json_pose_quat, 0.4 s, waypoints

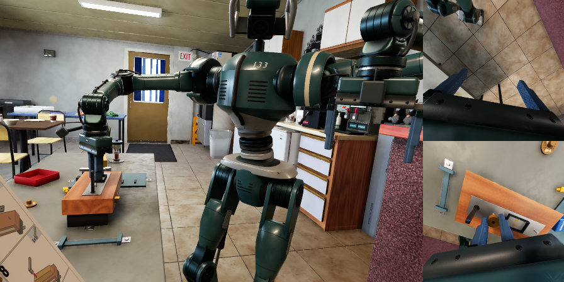R 471 -266 121, 0 0 -100, -4 -100 0, 23. L 327 392 301, 0 0 -100, 0 100 0, 110. Base. Camera 843 443 373, -78 -60 -17, -61 79 7
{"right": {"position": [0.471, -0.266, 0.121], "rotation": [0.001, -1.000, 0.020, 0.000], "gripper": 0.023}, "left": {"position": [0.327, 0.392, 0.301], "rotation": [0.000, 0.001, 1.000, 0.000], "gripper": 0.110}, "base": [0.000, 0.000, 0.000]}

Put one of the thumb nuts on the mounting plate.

{"right": {"position": [0.471, -0.266, 0.119], "rotation": [0.001, -0.994, -0.110, 0.000], "gripper": 0.000}, "left": {"position": [0.327, 0.392, 0.302]}}
